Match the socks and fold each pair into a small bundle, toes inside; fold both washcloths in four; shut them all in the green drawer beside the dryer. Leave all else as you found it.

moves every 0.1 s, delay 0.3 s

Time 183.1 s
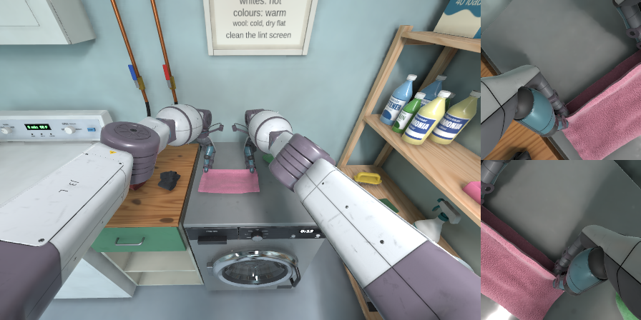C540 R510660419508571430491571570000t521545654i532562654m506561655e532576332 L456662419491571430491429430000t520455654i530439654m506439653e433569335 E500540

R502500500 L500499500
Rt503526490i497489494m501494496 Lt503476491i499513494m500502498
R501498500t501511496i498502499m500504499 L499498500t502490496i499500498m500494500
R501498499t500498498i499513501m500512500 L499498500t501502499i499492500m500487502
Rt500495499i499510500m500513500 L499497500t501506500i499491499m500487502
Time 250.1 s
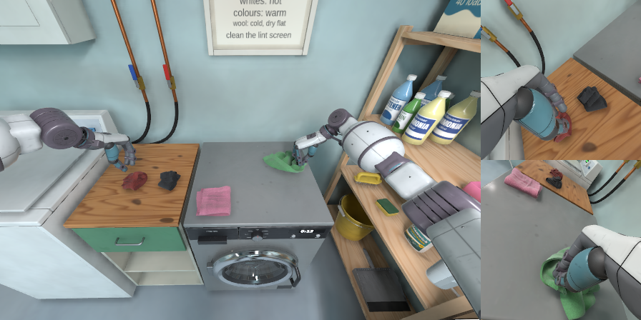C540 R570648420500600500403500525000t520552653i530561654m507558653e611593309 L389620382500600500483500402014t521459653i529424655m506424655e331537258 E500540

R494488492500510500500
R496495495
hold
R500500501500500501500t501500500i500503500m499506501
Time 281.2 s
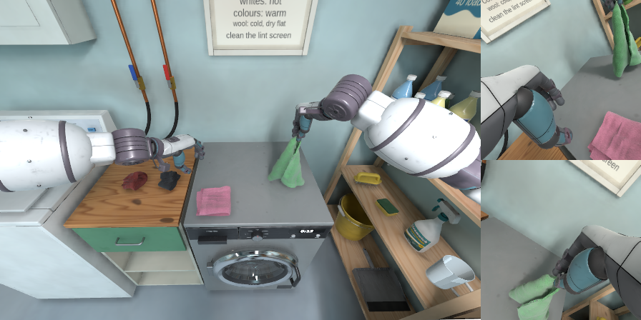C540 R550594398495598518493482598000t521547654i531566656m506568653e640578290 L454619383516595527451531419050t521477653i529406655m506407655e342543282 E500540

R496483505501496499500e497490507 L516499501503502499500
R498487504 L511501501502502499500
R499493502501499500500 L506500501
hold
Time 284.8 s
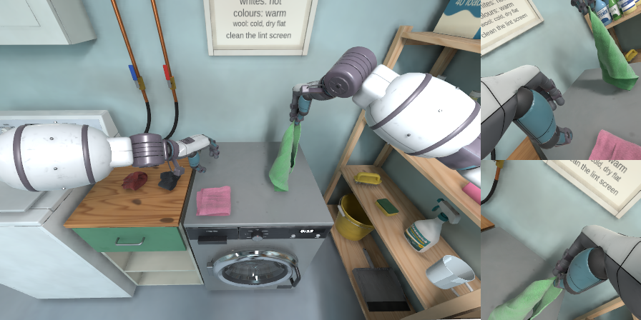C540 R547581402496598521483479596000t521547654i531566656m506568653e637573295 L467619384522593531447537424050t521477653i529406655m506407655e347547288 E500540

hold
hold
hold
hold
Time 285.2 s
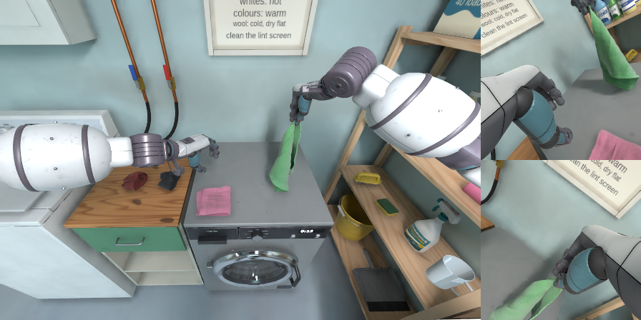C540 R547581402496598521483479596000t521547654i531566656m506568653e637573295 L467619384522593531447537424050t521477653i529406655m506407655e347547288 E500540

hold
R500499499500498499500
R500498499500495499500
R500497499499492500500
R500497500499490500500
R501496499499489500500
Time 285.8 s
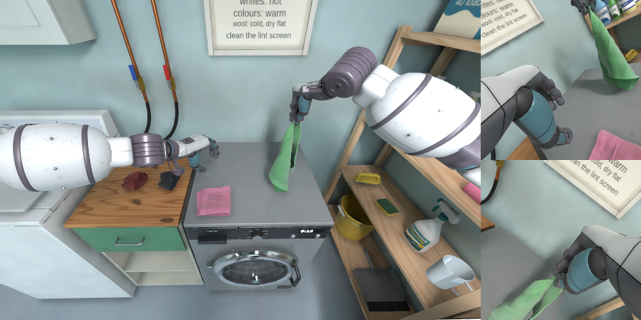C540 R547581402496598521483479596000t521547654i531566656m506568653e637573295 L467619384522593531447537424050t521477653i529406655m506407655e347547288 E500540

R501495499500487500500
R501495499500486501500
R501496499499486501500
R501496499499487500500
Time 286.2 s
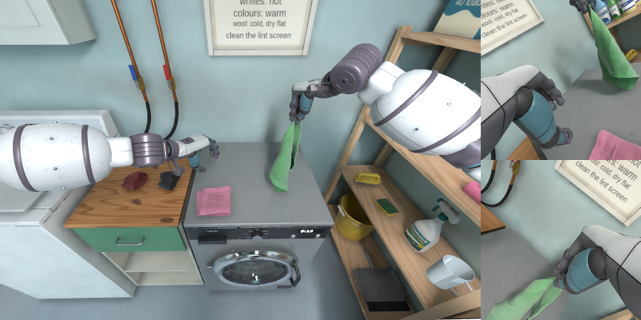C540 R547580401495598519470480593000t521547654i531566656m506568653e638572294 L467619384522593531447537424050t521477653i529406655m506407655e347547288 E500540

R500495499499487500500
R500496499499486500500
R500497498499486500500
R501497498500486500500e500496501
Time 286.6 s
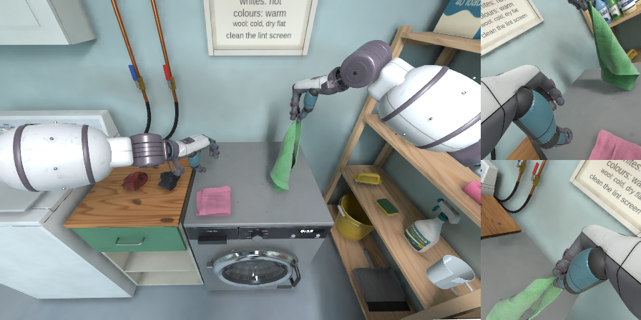C540 R547578401491598517453481586000t521547654i531566656m506568653e639571293 L467619384522593531447537424050t521477653i529406655m506407655e347547288 E500540

R500496499500487500500t502518494i498485495
R501496499499487500500
R500497498499486500500
R500498499499486500500t502516495i499486495
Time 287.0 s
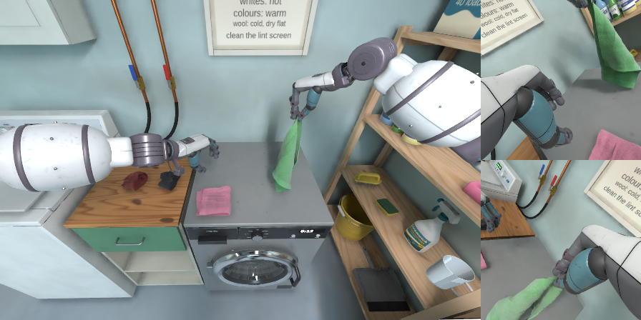C540 R547577400489598514437482576000t521547654i531566656m506568653e639571293 L467619384522593531447537424050t521477653i529406655m506407655e347547288 E500540

R500498499499486500500
R500497499499487500500
R500497498500487500500
R500497498500487499500
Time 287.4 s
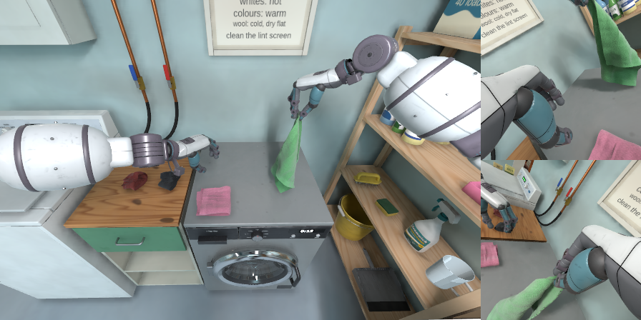C540 R547575399487598511424482563000t521548654i530566656m506568653e638570295 L467619384522593531447537424050t521477653i529406655m506407655e347547289 E500540

R500498498500486499500
R500497499500486500500t502517495i499485495
R500498499499486500500t502516495
R501498498499487499500
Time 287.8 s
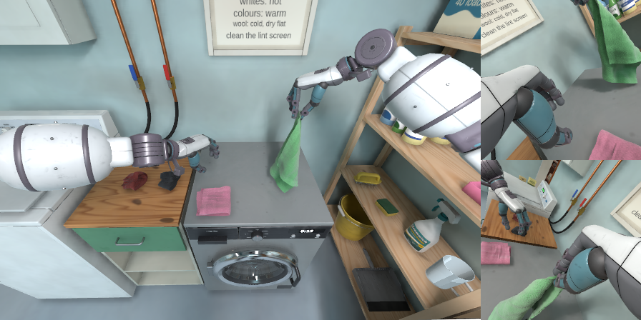C540 R547575399485599509414483547000t521548654i530566656m506568653e635571298 L467619384522593531447537424050t521477653i529406655m506407655e347547289 E500540

R500498498500487499500t501518494m500499500
R500499498500486499500t501517495
R500498498499486499500e490495511
R500498498499486499500t501518494
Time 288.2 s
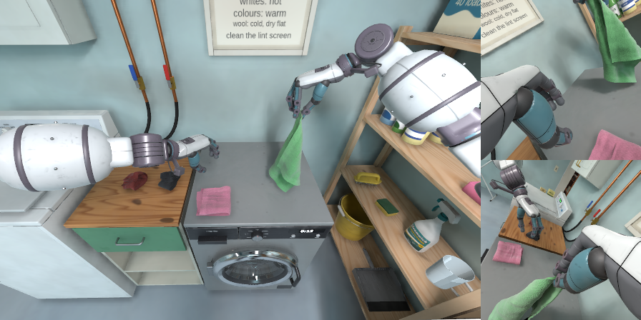C540 R547574398484599505406484530000t522547654i531566656m506568653e631571302 L467619384522593531447537424050t521477653i529406655m506407655e347547288 E500540

R500498498500487499500t501517494
R499498498500487500500t501518494
R500498498500487500500t501517494
R500499498499486499500
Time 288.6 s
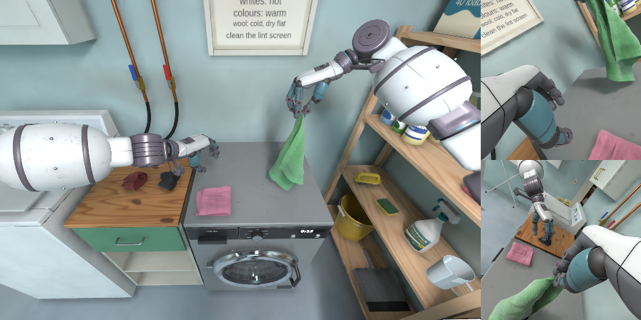C540 R547573397485599502402485512000t522548654i531566656m506568653e627569306 L467619384522593531447537424050t521477653i529406655m506407655e347547288 E500540

R500499498500486499500
R499499498500487499500t501518494
R500500498500489499500t501517495
R499499498499491499500t501518494
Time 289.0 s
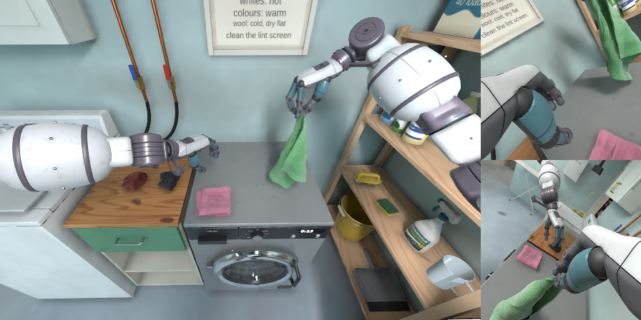C540 R547572396485599500401485493000t522547654i531566656m506568653e622568310 L467619384522593531447537424050t521477653i529406655m506407655e347547288 E500540

R500499499499494499500t501517494
hold
R500500500500499500500
hold
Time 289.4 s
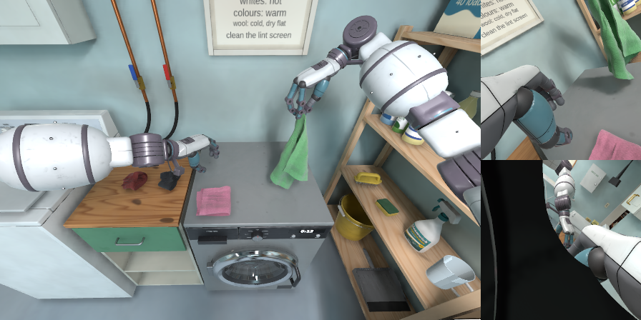C540 R547572395486599497404486477000t522547654i531566656m506568653e618567313 L467619384522593531447537424050t521477653i529406655m506407655e347547288 E500540

hold
hold
hold
hold
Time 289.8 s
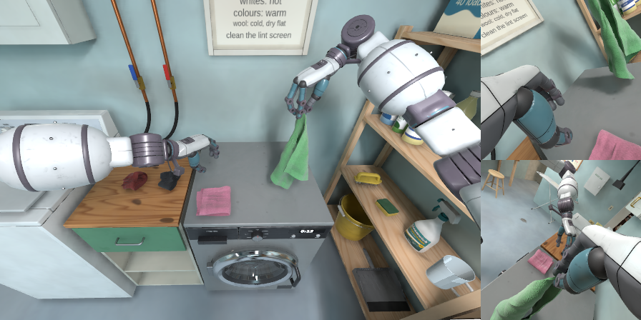C540 R547572394486599496404486475000t522547654i531565656m506568653e617567314 L467619384522593531447537424050t521477653i529406655m506407655e347547288 E500540

hold
hold
hold
hold
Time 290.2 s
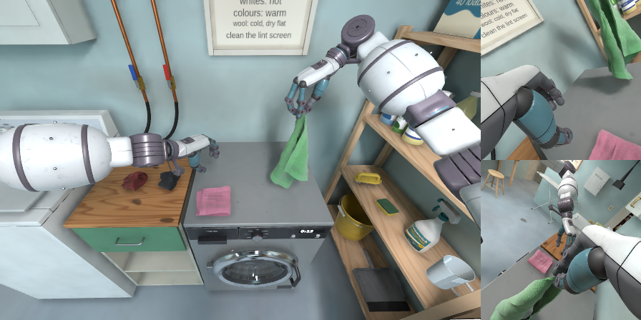C540 R547572395486599496404486475000t522547654i531565656m506568653e617567314 L467619384522593531447537424050t521477653i529406655m506407655e347547288 E500540

hold
hold
L506500498498500498500
L512500497496499496500t500501500m500499500
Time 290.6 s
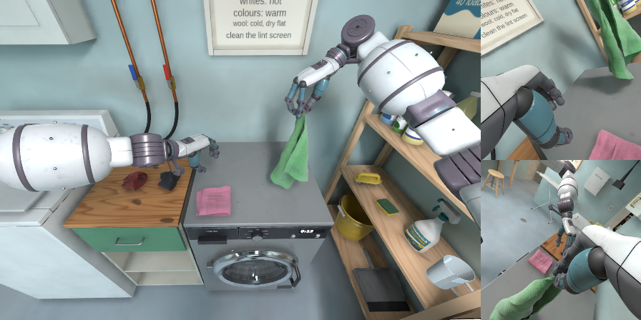C540 R547572395486599496404486475000t522547654i531565656m506568653e617567314 L467619384522593531447537424050t521477653i529406655m506407655e347547288 E500540

L521500495494499494500
L527500495492499493500
L532500494490499491500e514500517
L534501494489499490500e515500518
L534501493489499489500e515503517
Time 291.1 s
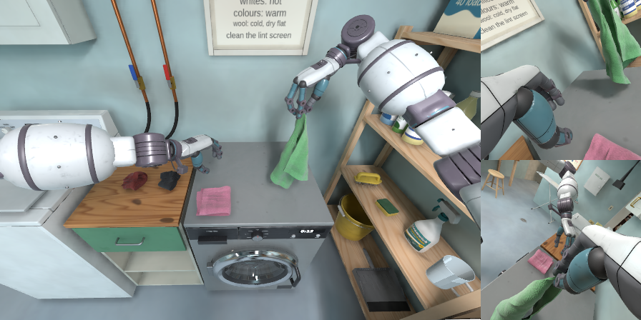C540 R547572395486599497404486475000t522547654i531565656m506568653e617567314 L471619383526593526449536422051t521477653i529406655m506406655e348548290 E500540

L534502493489499489500
R500500500 L532502494489499489500
L532502495488499489500
L531502496488499489500
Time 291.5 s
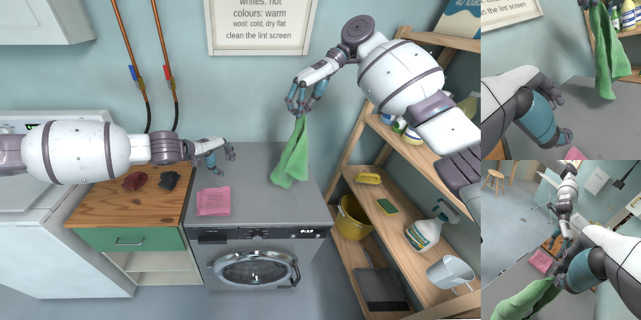C540 R547572395486599496404486475000t522547654i531565656m506568653e617567314 L485620380538592513455531416051t521478653i529406655m506406655e354549297 E500540

L530502497489498489500
L529504497490498489500e515512512
L528504498490497489500e514515511
L528503498490497488500e513520509
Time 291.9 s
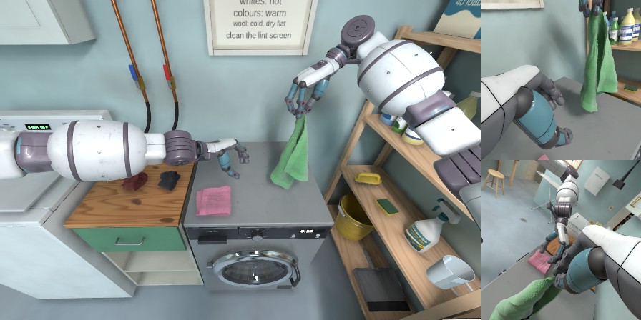C540 R547572395486599496404486475000t522547654i531565656m506568653e617567314 L499620377551586499460523411051t521478653i529406655m506406655e360552304 E500540

L526506497490497488500
L525505498491496488500
L525504499492496488500
L524507499492496487500
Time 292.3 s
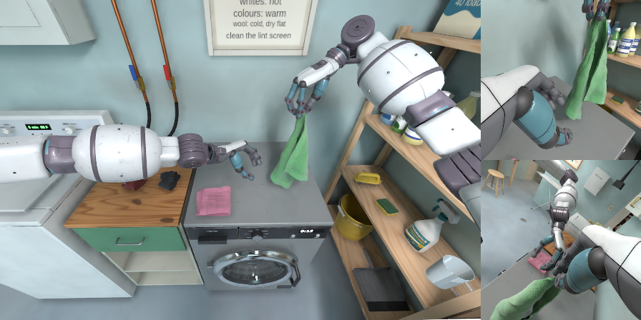C540 R547572395486599496404486475000t522547654i531565656m506568653e617567314 L511621375564576489466515407051t521478653i529406655m506406655e366558309 E500540

L523506499492496487500
L522506499492496488500
L519505500492496490500
L514505500494497492500
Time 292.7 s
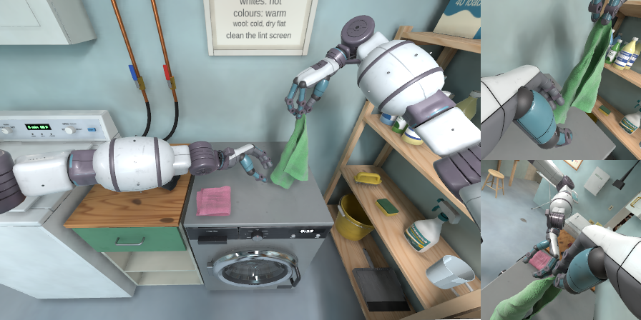C540 R547572395486599496404486475000t522547654i531565656m506568653e617567314 L521623374576563484473508404051t521478653i529406655m506406655e371570310 E500540

L510503500496498494500
L505502500498499496500
hold
L500501500
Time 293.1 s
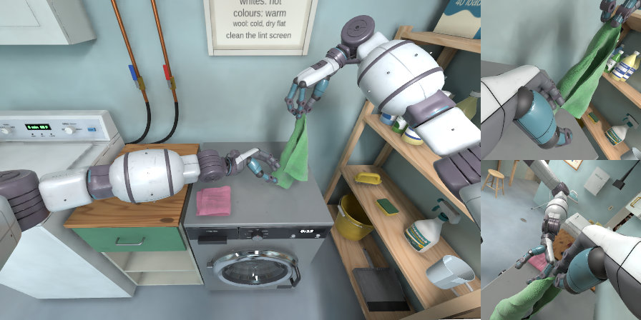C541 R547572395486599497404486475000t522547654i531565656m506568653e617567314 L529624374585550481478501402051t521478653i529406655m506406655e375583309 E500540

hold
hold
hold
hold
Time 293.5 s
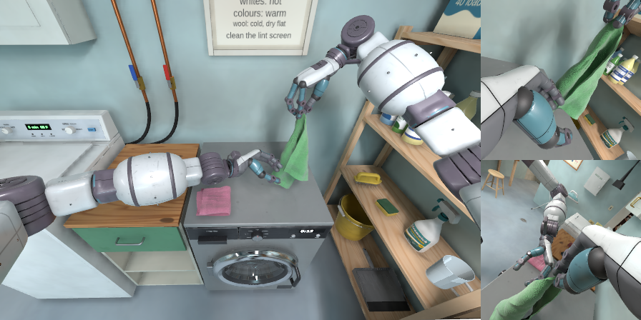C540 R547572395486599497404486475000t522547654i531565656m506568653e617567314 L531624374586547481479500402051t521478653i529406655m506406655e376586308 E500540

hold
L500500504
L501500509
L502500514
L503500518
L503499521e510484513
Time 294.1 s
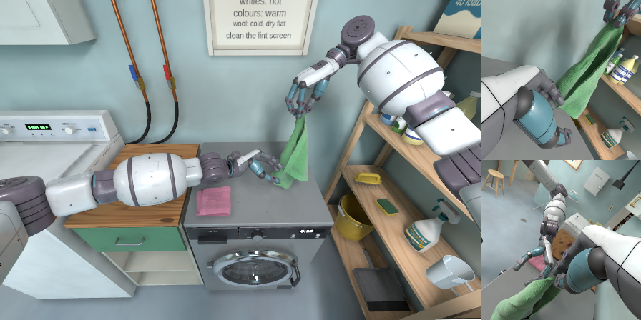C540 R547572395486599496404486475000t522547654i531565656m506568653e617567314 L531625375586547481479500402051t521478653i529406655m506406655e376586309 E500540

L502500520e510483513
L502500516e508486510
L501500512e507490507
Le504495504
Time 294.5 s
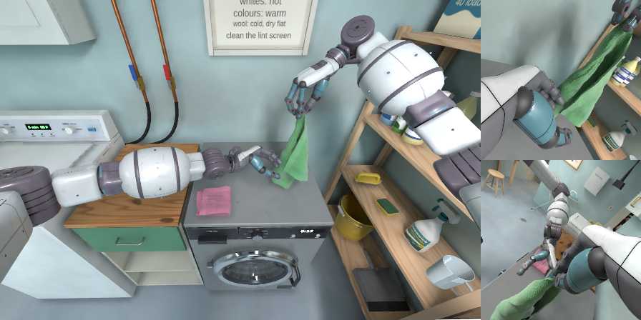C540 R547572395486599496404486475000t522547654i531565656m506568653e617567314 L532625381586547481479500402051t521478653i529406655m506406655e379581313 E500540

hold
L500501500
hold
hold
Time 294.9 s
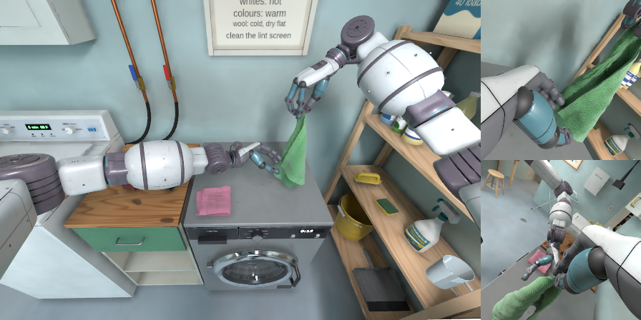C541 R547572395486599497404486475000t522547654i531565656m506568653e617567314 L532625387586547481479500402051t521478653i529406655m506406655e382576316 E500540

L500501499
hold
hold
hold
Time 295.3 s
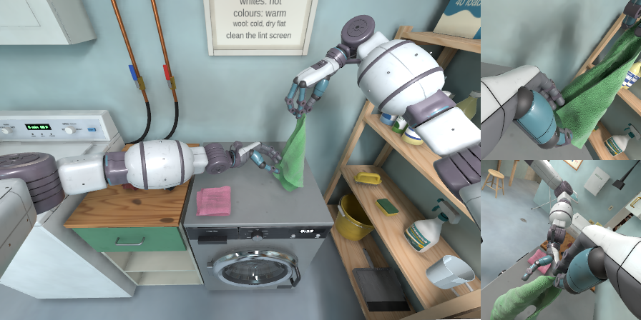C540 R547572395486599497404486475000t522547654i531565656m506568653e617567314 L532625387586547481479500402051t521478653i529406655m506406655e382576316 E500540

hold
hold
hold
hold
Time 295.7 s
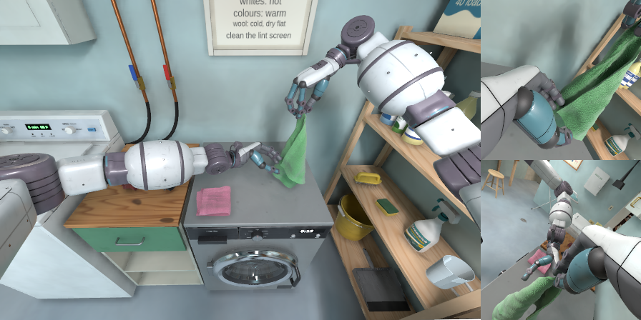C540 R547572395486599496404486475000t522547654i531565656m506568653e617567314 L532625386586547481479500402051t521478653i529406655m506406655e382576316 E500540

hold
hold
hold
hold
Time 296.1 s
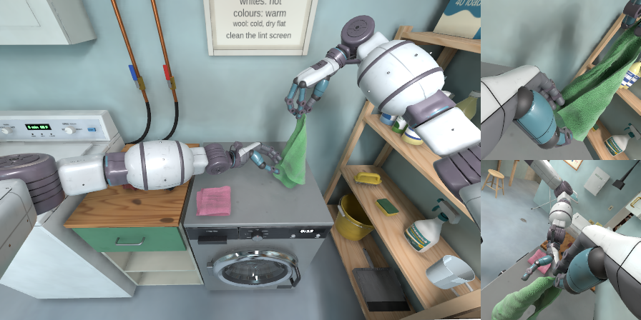C540 R547572395486599496404486475000t522547654i531565656m506568653e617567314 L532625386586547481479500402051t521478653i529406655m506406655e382576316 E500540

hold
hold
hold
hold
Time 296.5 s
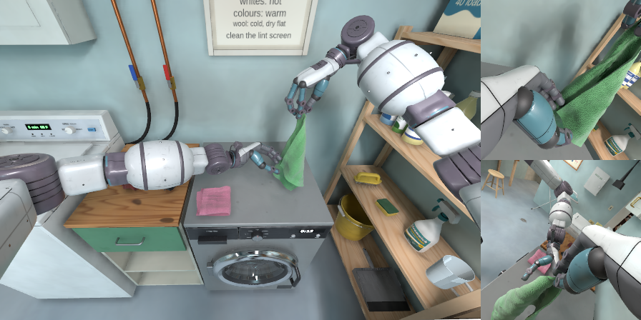C540 R547572395486599496404486475000t522547654i531565656m506568653e617567314 L532625386586547481479500402051t521478653i529406655m506406655e382576316 E500540

hold
hold
hold
hold
